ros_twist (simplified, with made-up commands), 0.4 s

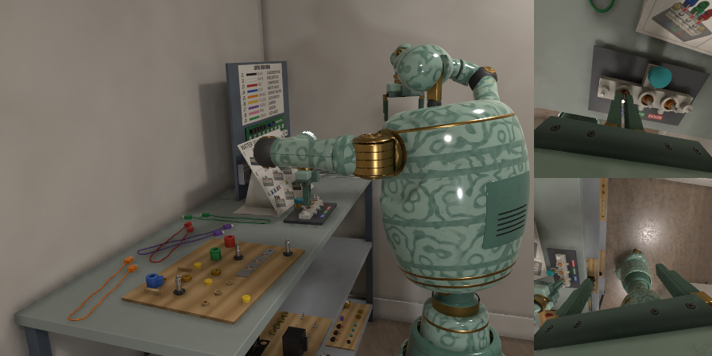R 408 -236 332, 0 0 -100, -57 -82 0, 110. L 526 118 63, 1 -1 -100, 60 -80 1, 7. Base. Camera -752 1056 537, 83 -51 -23, -53 -85 -6

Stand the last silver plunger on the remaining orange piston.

right_twist: {linear: {x: 0.000, y: 0.000, z: 0.000}, angular: {x: 0.00, y: 0.00, z: 0.00}}
right_gripper: {position: 0.110}
left_twist: {linear: {x: 0.001, y: 0.000, z: -0.003}, angular: {x: 0.00, y: 0.00, z: 0.00}}
left_gripper: {position: 0.017}
cmd_vel: {linear: {x: 0.000, y: 0.000}, angular: {z: 0.000}}
